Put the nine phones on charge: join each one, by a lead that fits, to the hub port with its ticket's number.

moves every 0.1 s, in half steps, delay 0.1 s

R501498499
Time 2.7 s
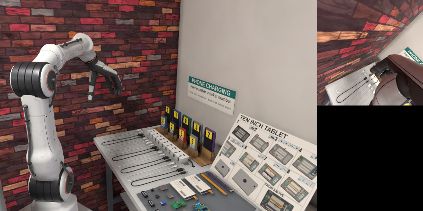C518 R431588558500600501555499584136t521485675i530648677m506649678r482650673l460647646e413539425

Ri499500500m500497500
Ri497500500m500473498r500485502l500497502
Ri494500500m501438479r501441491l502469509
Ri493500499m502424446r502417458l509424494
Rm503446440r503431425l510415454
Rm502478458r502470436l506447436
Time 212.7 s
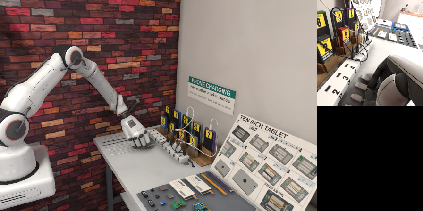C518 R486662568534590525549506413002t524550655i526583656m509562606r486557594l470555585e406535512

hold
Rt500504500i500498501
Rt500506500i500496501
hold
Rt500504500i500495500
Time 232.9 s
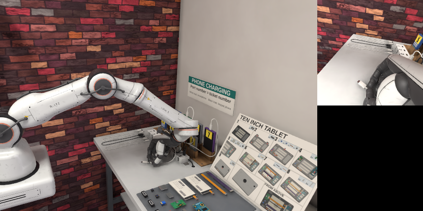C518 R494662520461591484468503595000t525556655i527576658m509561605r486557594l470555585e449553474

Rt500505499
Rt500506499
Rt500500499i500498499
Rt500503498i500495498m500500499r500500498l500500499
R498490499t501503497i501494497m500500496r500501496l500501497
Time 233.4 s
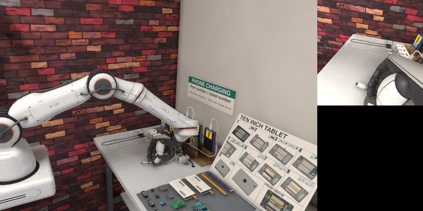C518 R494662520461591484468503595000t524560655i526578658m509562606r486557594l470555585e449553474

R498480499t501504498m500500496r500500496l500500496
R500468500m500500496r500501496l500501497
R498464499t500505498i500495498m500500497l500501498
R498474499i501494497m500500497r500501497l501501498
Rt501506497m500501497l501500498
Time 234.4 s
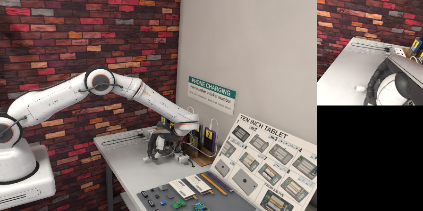C518 R494655520461591484468503595000t524559655i526576657m509562596r486559585l469557577e447549473

R498498499t501510495m500501498r500501498
Ri501490494m500500498r500501498l501500498
R500496500504502499500t502511494i502489494m500500498r500501498
R506486502522508497500m500500498r500501498l500500498
R514476502542516495500t502512493i503488493m500501498
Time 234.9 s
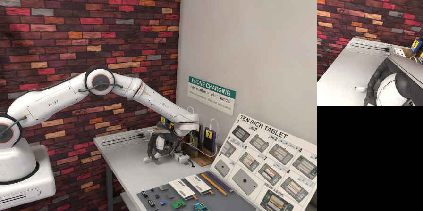C518 R494655520461591486469502595000t524559655i526575657m509563593r486560582l470558575e447549473

R516470501553522492500m500501498r499501498l500501499
R516470503554526490500l500501499
R517470506549532486500m500500499
R517470506545534483500m500500499
R516468508542536480500
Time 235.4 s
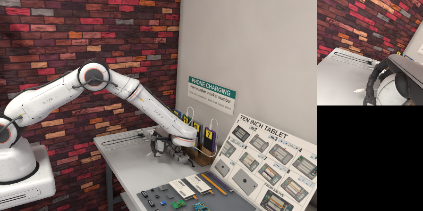C518 R499648525472590532486463592000t526559655i529575657m509564590r485561580l469559573e446541461

R516468509537538476500
R517468512530542472500
R517466514525544470500
R517464518516544465500
R518464521508542463500
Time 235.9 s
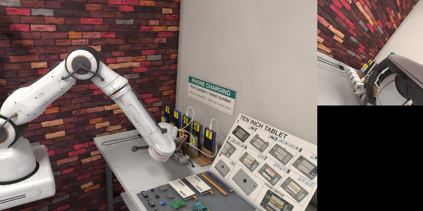C518 R506638529511577563505436577000t526559655i529575657m509564589r485561580l468559573e439530456

R519464525499540460500
R520464530493540458500
R521462532486538458500
R520462534480536458500
R524460537476536458500
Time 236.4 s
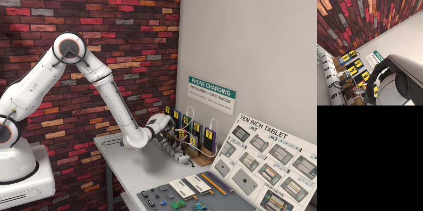C518 R515628535560564548509435575000t526559655i529575657m509564589r485561580l468559573e426519463

R523460539473536462500
R524458542469534465500
R527454545467536466500
R531454546467538472500
R531454548466538481500
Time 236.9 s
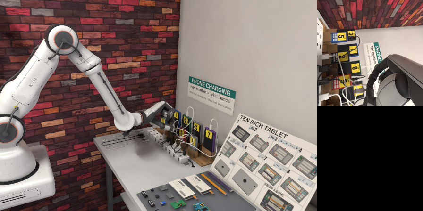C518 R525617543588546508517452586000t526560655i529575657m509564589r485561580l468559573e415514476

R531452548470536488500
R531450548474534496500
R534452545476534503500
R546462538482532511500
R561472533489530515500r500501499
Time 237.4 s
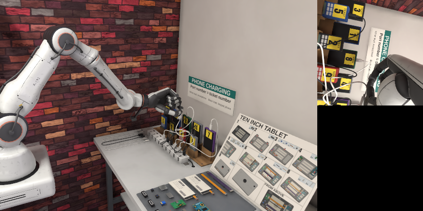C518 R535604554585537463547476585000t525560654i529575657m509564589r485561580l468559573e411519491

R572488519494524517500
R573504507499516515500r500500499
R569512495501510509500
R559516492503506505500
R537510495t501510495i499490494m500500499r500501499l500500499
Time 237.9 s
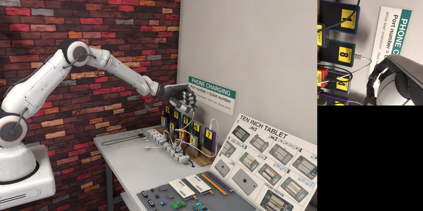C518 R552606555571546446565488575000t525560654i529575657m509564589r485561579l468559572e421532498

R516500497t501505497i499495496m500501496r500501497l500501497
Rt500500499i499500499l500501498
Ri500500499m500499502r500499501l501499502
Rt500500499m500498506r500498505l502498505
Rm500498508r500498506l502498505
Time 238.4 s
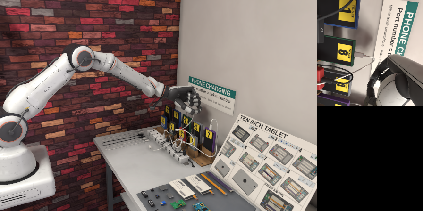C518 R555607555571546447565488575000t524559654i527576657m509564588r486561579l468559572e422533498

R487494496i500499500r500499504l501498503
R453482491t501497500i500503500m500499506r500500504l501499505
R422474487503500499500t500491501i499508500m499500509r500500505l500499505
R406476480509498499500t500490501i499509500m499500509r500500506l500499504
R408488474519492500500m500500507r500499503l500500502
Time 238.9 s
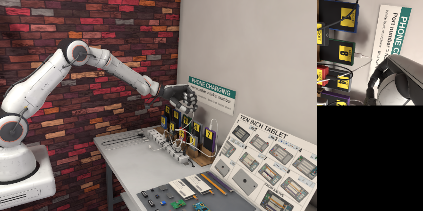C518 R547604554571546448564486575000t524555654i527580657m509562598r486560586l469557579e416526496

R422500468529488501500t500497500i499502500m500500503r500500503l501500502
R433512467537486504500r500500503l501500502
R441518468541486509500t500501500r500500503l501500502
R445520469544486514500r500499502l501500502
R446524472544486519500
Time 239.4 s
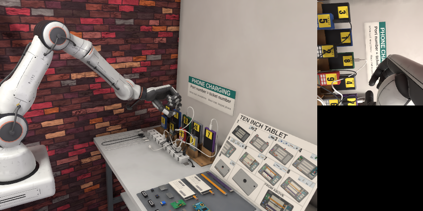C518 R524606548576561476554463575004t524548654i525586657m509562605r486559592l470556583e402509479

R449526477543488524500r500498501l501499502
R454530481541490530500
R459534484539492534500
R462536488538494538500
R467538491535496541500
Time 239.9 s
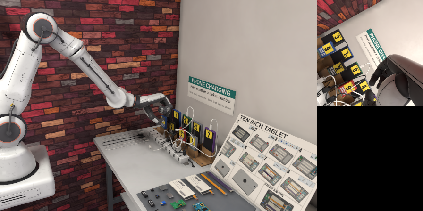C518 R512614546562578507556450565004t524549654i525586657m509562605r486557594l470555585e399505471

R470538494531498542500
R470540496526500542500
R470538496522502543500
R470538496519504544500
R473544498515506545500
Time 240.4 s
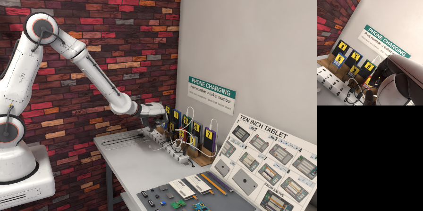C518 R500627546525591532575461553004t524549654i525586657m509562605r486557594l470555585e404506468

R477552501511508544500t501501500
R485560501507510542500
R495568503504512539500
R503576503501512534500
R507576504499512529500
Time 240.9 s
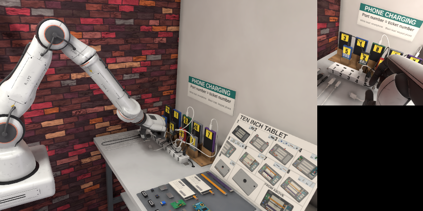C518 R495642547494592539589487544003t525550654i525586657m509562605r486557594l470555585e412511472

R508560502497512522500
R504528501
hold
hold
hold
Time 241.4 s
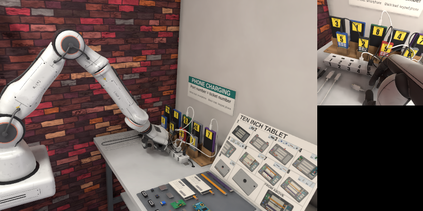C518 R496654548482591538593502538003t525550654i525586657m509562605r486557594l470555585e421518476

Ri500499500
R497498501
hold
Ri500499500
hold
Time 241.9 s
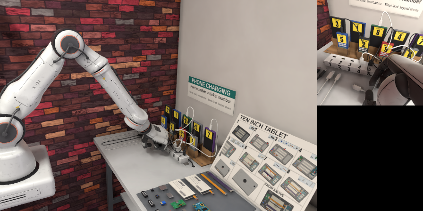C518 R496654549483591538593502538002t525550654i526585657m509562605r486557594l470555585e420518476

hold
R495504509504500495500
R492510516508500490500
R490514518508500488500
R492520516506502487500
R496530513502502488500
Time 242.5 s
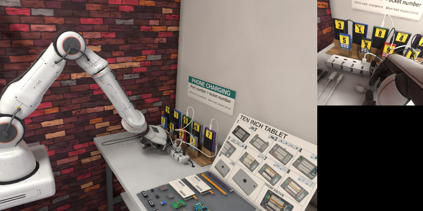C518 R495656552488590542592495538002t525550654i526585657m509562605r486557594l470555585e421519478

R496526505501502492500
hold
R499498497
Ri500499500
Rt500504500i501495500
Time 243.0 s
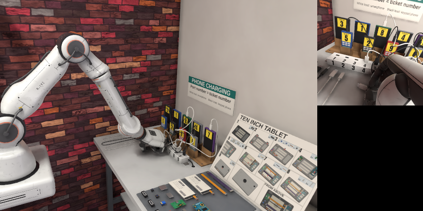C518 R495661554494590543593489536002t525550654i526585657m509562605r486557594l470555585e423522481

hold
Ri500494499
Rt500503500i500495499
Ri500495500
Rt500503500i501495500
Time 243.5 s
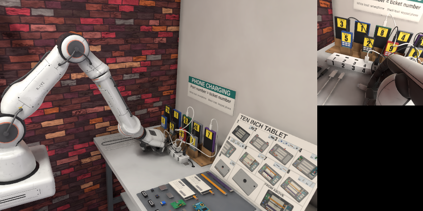C518 R495661554494590543593489536000t525555654i526578656m509562605r486557594l470555585e423522481

Rt500504500i501495500
Rt499500500i500499499
Rt500505497i500494496m500500498r500500498l500501498
Rt501510495i502489494m500500495r500500496l500500496
Rt502513494i503487493r500500496l501500496
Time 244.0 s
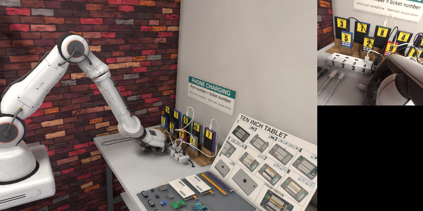C518 R495661554494590543593489536000t524555655i526576657m509562604r486557593l470556584e423522481

Rm500500495r500500496l501501496
R498492499m500500496r500500496l501501496
R499484497m500500496r500500496
R499474497t502510495i499489494m500500496r500501496l500501497
R501466498t501507497i498492496m500500496r500501496l500501497
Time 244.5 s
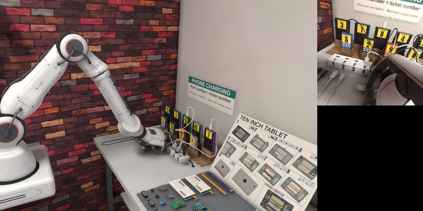C518 R495659554494590543593489536000t524556655i530575658m509562596r486557586l470556578e422521481

R500472500t501506497i498493496m500500496r499501496l500501497
Rm500500496r499501497l500501497
Rm500501497r499501497
Rm500502498r500502498l500501498
R499496497i502493495l500501499
